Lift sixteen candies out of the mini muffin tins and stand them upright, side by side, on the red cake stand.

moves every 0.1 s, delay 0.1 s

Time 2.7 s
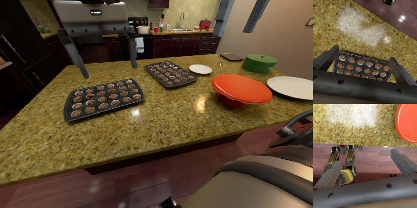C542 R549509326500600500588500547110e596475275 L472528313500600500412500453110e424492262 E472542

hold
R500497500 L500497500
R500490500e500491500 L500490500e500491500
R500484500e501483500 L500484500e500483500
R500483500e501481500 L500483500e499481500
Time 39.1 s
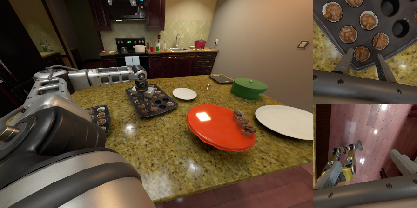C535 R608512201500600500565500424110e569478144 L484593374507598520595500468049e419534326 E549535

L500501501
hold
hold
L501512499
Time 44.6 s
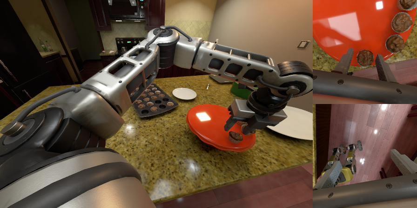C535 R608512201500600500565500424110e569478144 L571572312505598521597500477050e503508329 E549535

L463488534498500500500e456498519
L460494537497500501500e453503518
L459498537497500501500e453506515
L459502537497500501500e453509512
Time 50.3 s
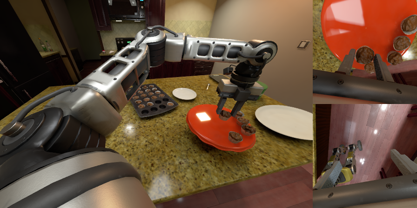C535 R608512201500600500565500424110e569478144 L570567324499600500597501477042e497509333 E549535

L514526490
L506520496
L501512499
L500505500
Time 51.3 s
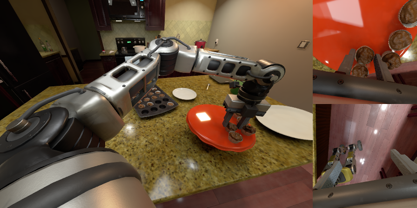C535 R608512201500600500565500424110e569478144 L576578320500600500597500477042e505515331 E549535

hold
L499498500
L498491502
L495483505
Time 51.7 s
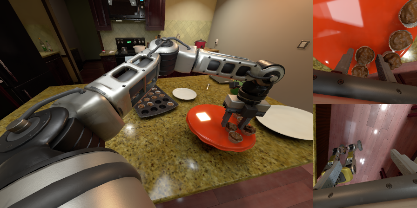C535 R608512201500600500565500424110e569478144 L576578320500600500597500477050e505515331 E549535

L485478513
L475478521
L467483528e466490513
L461490533
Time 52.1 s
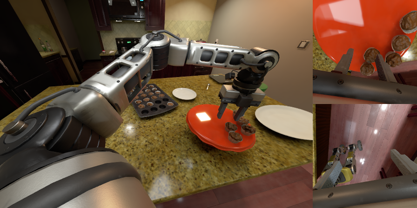C535 R608512201500600500565500424110e569478144 L570569326500600500597500477050e498511334 E549535

L459496535
L459500535
L459504535
L459506535
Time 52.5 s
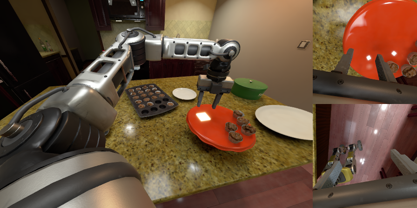C535 R608512201500600500565500424110e569478144 L552567340500600500597500477050e480510339 E549535

L459507534
L460509534
L461511534e467507500
L461514534
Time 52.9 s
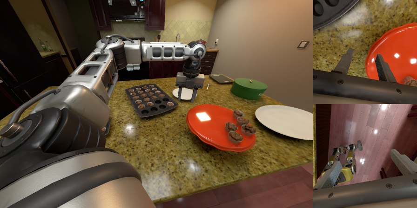C535 R608512201500600500565500424110e569478144 L534570356500600500597500477050e463515342 E549535

L461515533
L460517533
L461518533
L462519533
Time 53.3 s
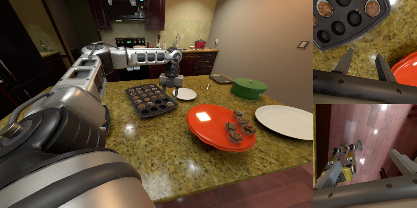C535 R608512201500600500565500424110e569478144 L516576370500600500597500477050e450520341 E549535

L463520532
L463521531
L466522529
L471522525
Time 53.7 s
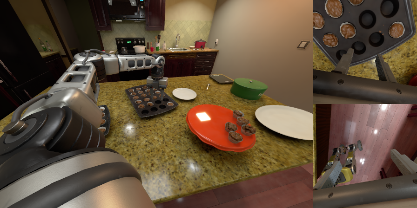C535 R608512201500600500565500424110e569478144 L500585385500600500597500477050e443525340 E549535

L479519518
L487516511
L495509505
L499503501
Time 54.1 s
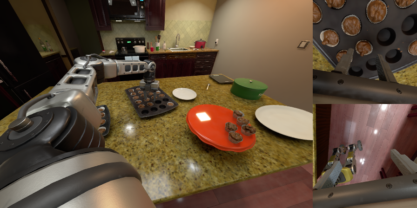C535 R608512201500600500565500424110e569478144 L490594393500600500597500477050e442528340 E549535

hold
hold
L501512500e504498501
L501523500e506503503
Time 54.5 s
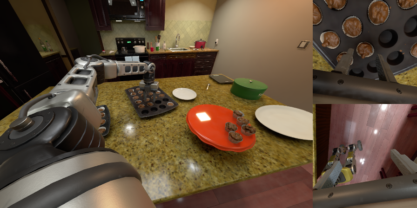C535 R608512201500600500565500424110e569478144 L490595393500600500597500477050e442528340 E549535

L501519500e505503502
L500509500500501500497e502502501
L500502500
L500502500500500500497
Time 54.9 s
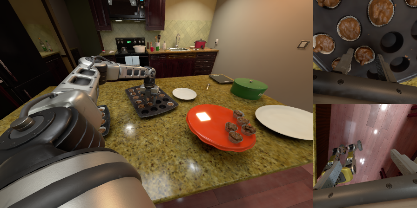C535 R608512201500600500565500424110e569478144 L490602393500600500597500476047e444529340 E549536

hold
L500501501500500500497
hold
L500501500500500501497
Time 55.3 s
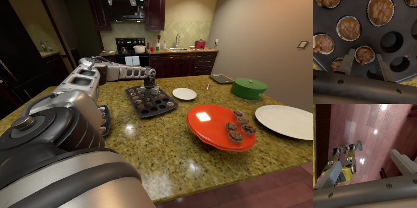C535 R608512201500600500565500424110e569478144 L490602393500600500597500476043e444529341 E549535

hold
hold
L500494500
L500484500
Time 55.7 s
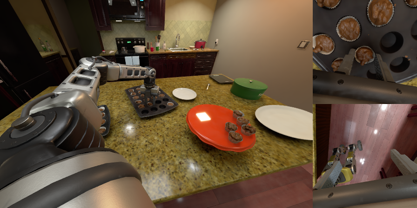C535 R608512201500600500565500424110e569478144 L490602393499600500597501476043e445529341 E549535

L503472498
L508465494
L520464486
L532467478
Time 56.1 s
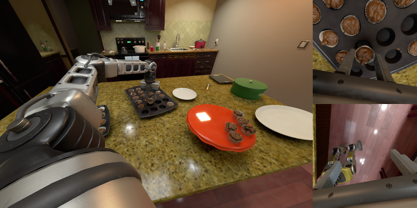C535 R608512201500600500565500424110e569478144 L492591392499600500597500476043e443526340 E549535

L539472473500500500500
L541475472
L542477472e521486503
L542479471e524486503
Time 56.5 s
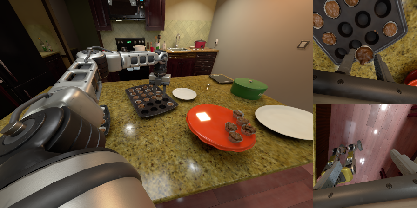C535 R608512201500600500565500424110e569478144 L507578381499600500597501476043e448522341 E549535

L542480470e526486502
L543482470
L543484470
L544486470
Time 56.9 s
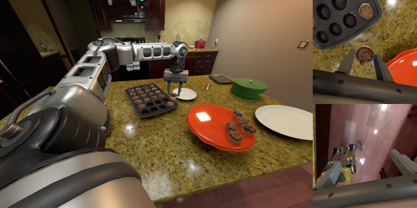C535 R608512201500600500565500424110e569478144 L526569368499600500597501476043e459516342 E549535

L545488470
L545490469
L545492469
L545496469e540491489
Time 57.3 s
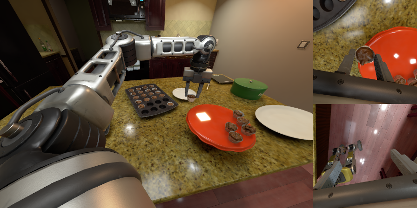C535 R608512201500600500565500424110e569478144 L546564355499600500597501476043e476511340 E549535

L545500469
L545504469
L543513470
L539521474
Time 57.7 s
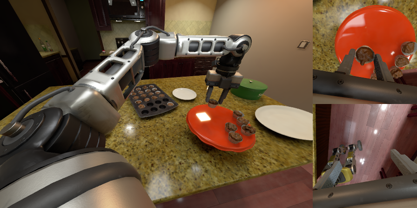C535 R608512201500600500565500424110e569478144 L566564341499600500597501476043e494510335 E549535

L527527482
L515528489
L506521496
L502513499
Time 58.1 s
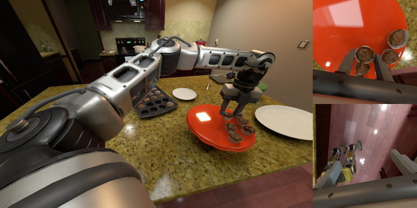C535 R608512201500600500565500424110e569478144 L578575332499600500597501476043e507515330 E549535

hold
hold
hold
L500501500500500500507
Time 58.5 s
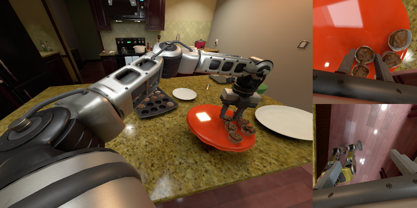C535 R608512201500600500565500424110e569478144 L579578332499600500597501476043e507517330 E549535

hold
hold
hold
L499498501
L498490502
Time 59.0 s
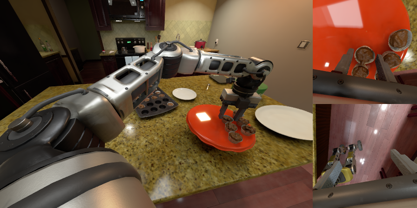C535 R608512201500600500565500424110e569478144 L579578332499600500597501476050e507517330 E549535

L495482505
L486478514
L477478523
L469483532501500500500
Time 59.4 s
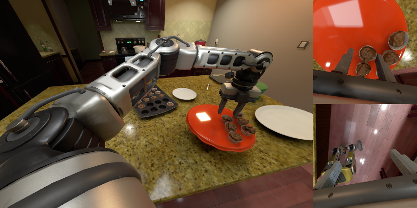C535 R608512201500600500565500424110e569478144 L576572335499600500597501476050e504514331 E549535

L463491537502500500500
L461497540502500499500
L461502540502500499500
L462505540503500500500e466501509
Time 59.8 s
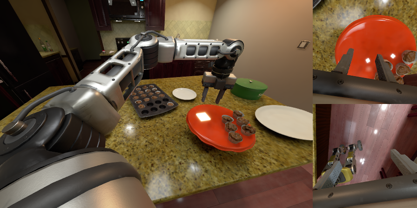C535 R608512201500600500565500424110e569478144 L561567351500600502597500476050e489512337 E549535

L462506540504500500500
L462508539504500499500
L462511539504500499500
L463513539504500500500
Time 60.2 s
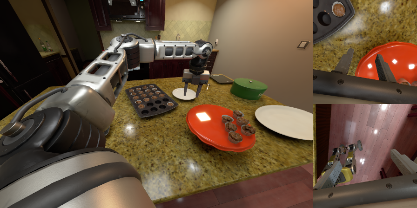C535 R608512201500600500565500424110e569478144 L544569368502600507597500476050e474514341 E549535

L463514539504500500500
L463515539503500499500
L463515539503500499500
L463516538504499499500
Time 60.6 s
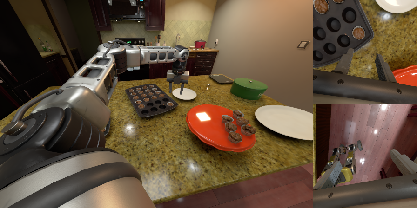C535 R608512201500600500565500424110e569478144 L527576385503599512597500476050e463519343 E549535

L464518538504499499500
L464519538504500500500e491509500
L465519537503500500500e495507499
L468519533502500499500
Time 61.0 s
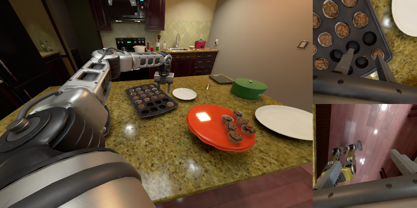C535 R608512201500600500565500424110e569478144 L511583402504598518597501477050e457523343 E549535

L472520529
L480519521501500500500
L488516513
L494509506
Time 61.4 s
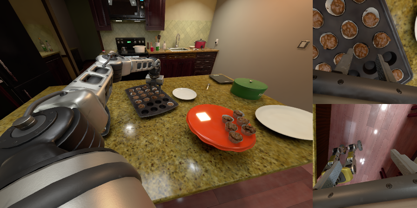C535 R608512201500600500565500424110e569478144 L499592415505598519597500477050e458528343 E549535

hold
hold
hold
hold
L501513500
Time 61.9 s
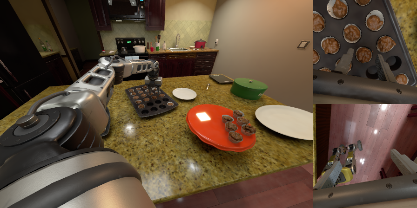C535 R608512201500600500565500424110e569478144 L497594416504598520597500477050e459529343 E549535

L501524499
L501520499
L501508500501500500497
L501502500
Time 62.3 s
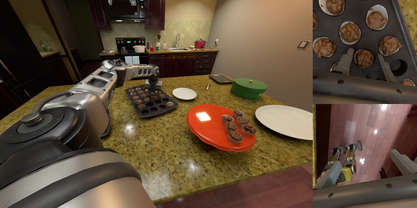C535 R608512201500600500565500424110e569478144 L497601416504598520597500477048e460532343 E549535

L500501500500500500497
hold
L500501500500500500497
hold
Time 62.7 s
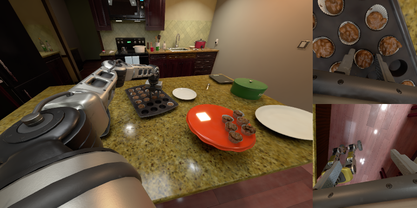C535 R608512201500600500565500424110e569478144 L497601416504598520597500477043e460532344 E549535

hold
L499494500
L500485500
L502474498
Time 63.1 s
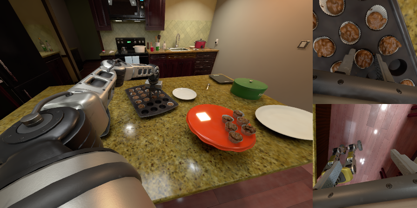C535 R608512201500600500565500424110e569478144 L497600416504598521597501477043e460532343 E549535

L506467495
L517467486
L528471477
L534475472
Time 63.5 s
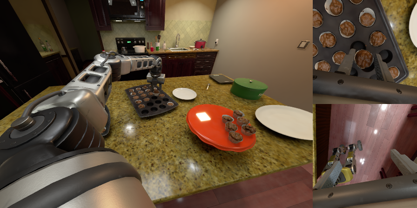C535 R608512201500600500565500424110e569478144 L504585410504598521597501477043e457525343 E549535

L536478470
L537480470e509486499
L538482470e513487499
L538483469e514488498
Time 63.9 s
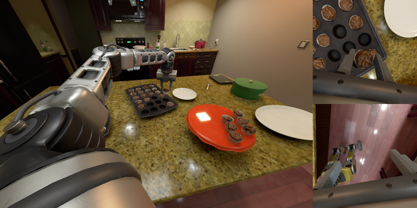C535 R608512201500600500565500424110e569478144 L519577399504598521597501477043e459521343 E549535

L537484469e518490499
L537484469e520489498
L538485468e523489497
L538486468e525489496
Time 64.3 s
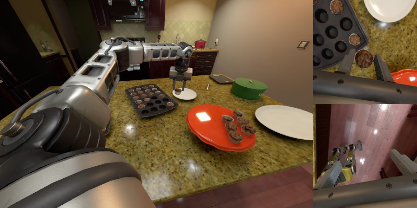C535 R608512201500600500565500424110e569478144 L535570385504598521597501477043e467516342 E549535

L538487469
L539488468
L539490468
L539493468
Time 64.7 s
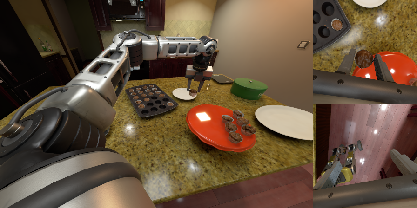C535 R608512201500600500565500424110e569478144 L552564371504598521597501477043e479511340 E549535

L539495468
L539499467
L539504468
L537513470
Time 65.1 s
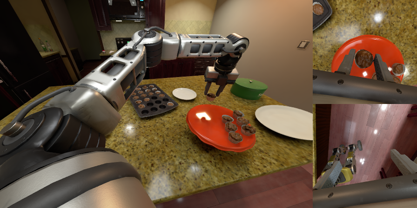C535 R608512201500600500565500424110e569478144 L570563356504598521597501477043e494510335 E549535

L532522474
L522527482500500499500
L511528491
L504521497
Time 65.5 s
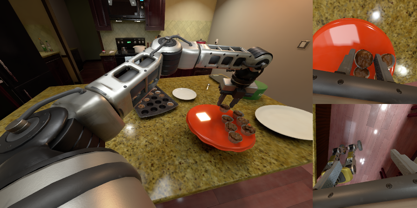C535 R608512201500600500565500424110e569478144 L581573347504598521597501477043e507514329 E549535

L501512499
L501505500
hold
L500501500
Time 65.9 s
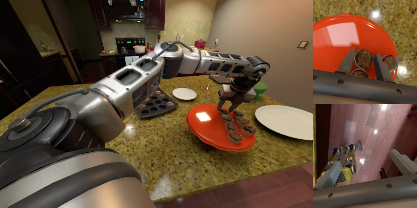C535 R608512201500600500565500424110e569478144 L582577346505598521597500477043e508517329 E549535

hold
L500501500500500500507
hold
L499499500
L498491501e498492499
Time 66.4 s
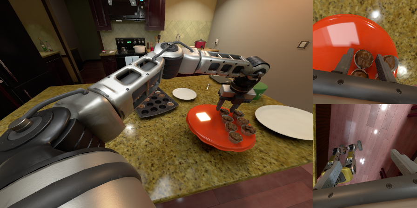C535 R608512201500600500565500424110e569478144 L582578346505598521597500477050e508517329 E549535

L494482503
L483477507
L470477511
L459484516499502500500
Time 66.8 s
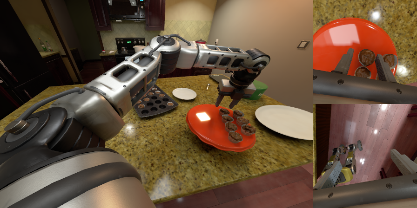C535 R608512201500600500565500424110e569478144 L579571347505598521597500477050e504512331 E549535

L453491519498503501500
L450498520497504501500
L450502519497505501500
L450506519497505501500
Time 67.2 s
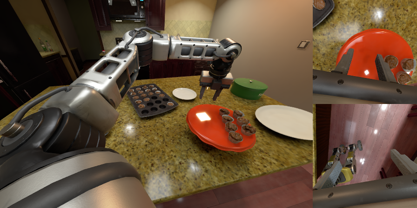C535 R608512201500600500565500424110e569478144 L559566355505598518596500473050e484510338 E549535

L450508519497505502500
L450510518496506502500
L451511518496506502500e458508500
L451513518496506502500
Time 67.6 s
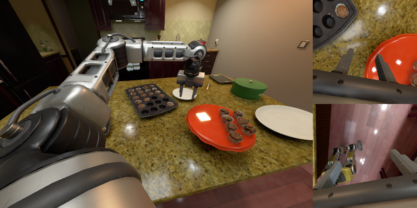C535 R608512201500600500565500424110e569478144 L537569363505599513594500465050e463514342 E549535

L452514518496507502500
L452516518497507502500
L452517518497506502500
L452517518497505502500
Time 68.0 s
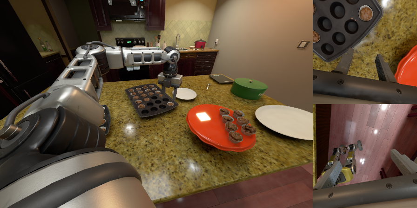C535 R608512201500600500565500424110e569478144 L515576371504600507589500455050e446520340 E549535

L452517519497505502500
L452519518498505502500
L453520518498505502500
L458520516498504502500
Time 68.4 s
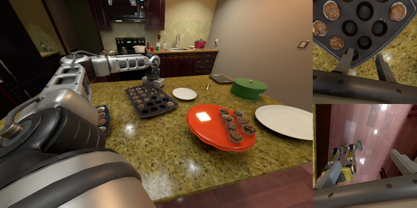C535 R608512201500600500565500424110e569478144 L494584379502600502586500448050e434526336 E549535

L464520514
L474518511500501500500
L483516507
L492509503
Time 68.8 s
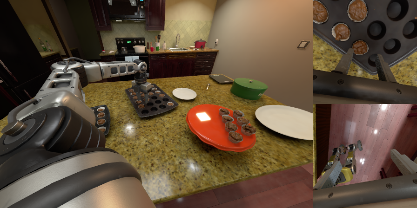C535 R608512201500600500565500424110e569478144 L478592385500600500583500445050e428530333 E549535

L498503501500500501500
hold
hold
L500512499
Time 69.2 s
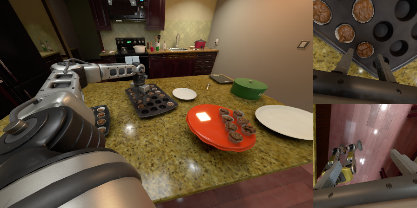C535 R608512201500600500565500424110e569478144 L476595386500600500583500445050e428530333 E549535

L501523498
L501519499
L501509500500500500497
L500503500
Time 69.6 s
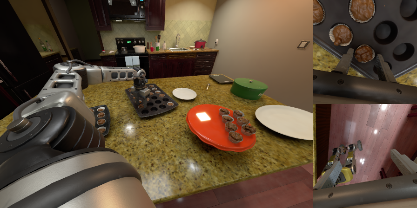C535 R608512201500600500565500424110e569478144 L476601386500600500583500445050e429531334 E549535

L500501500
L500501500500500500497
hold
L500501500500500500497
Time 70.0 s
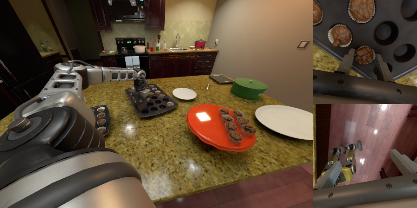C535 R608512201500600500565500424110e569478144 L476602386500600500583500445044e429531334 E549535

hold
L499501500500500500497
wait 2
L500494500
L500485500
L503474498
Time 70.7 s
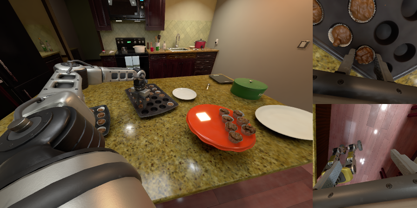C535 R608512201500600500565500424110e569478144 L476600386500600500583500445043e428531333 E549535

L506467495
L516467486500499500500
L527471475500498500500
L534475470500497500500e506492502
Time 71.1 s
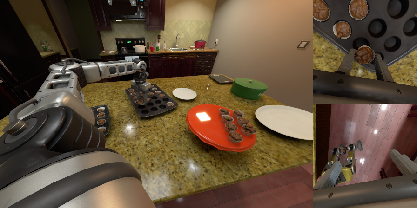C535 R608512201500600500565500424110e569478144 L480588383500600500584500445043e427530333 E549535

L536479469500496500500e510489505
L536481468499495500500e513488506
L535482467499494500500
L536483467500494500500
